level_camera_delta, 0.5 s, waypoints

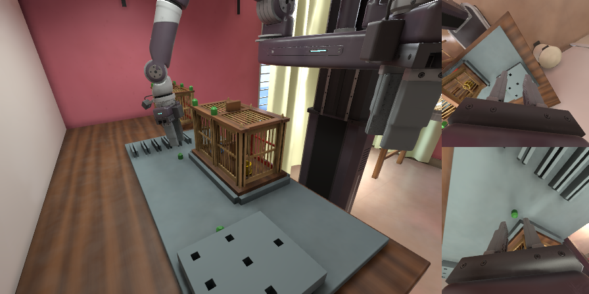R -158 269 637, 17 99 -3, 28 -1 96, 34. L 197 92 225, 0 100 0, -25 0 -97, 34. Base. Camera 1137, -1 43 90, 100 3 0

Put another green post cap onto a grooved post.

R503555499499497502500 L500500500 B500500500
